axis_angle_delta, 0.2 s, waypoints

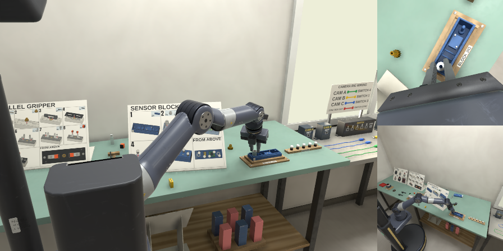R 412 -653 63, 30 -30 -90, -71 -70 0, 19. Base. Camera -549 -29 586, 89 -28 -35, -31 -95 -1

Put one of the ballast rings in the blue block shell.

position: 0.0 0.0 -0.8; rotation: 0.64 -0.74 0.21 0.3; gripper: 0.0
base: 0.0 0.0 0.1
